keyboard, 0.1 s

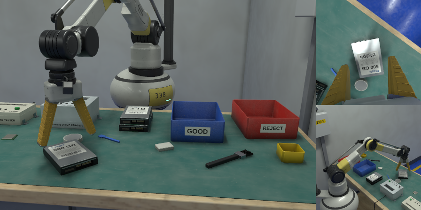R -247 326 739, 0 100 0, -79 0 -61, 111. Camera 1249, 0 29 96, 100 0 0

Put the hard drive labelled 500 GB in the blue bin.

> a1 f10
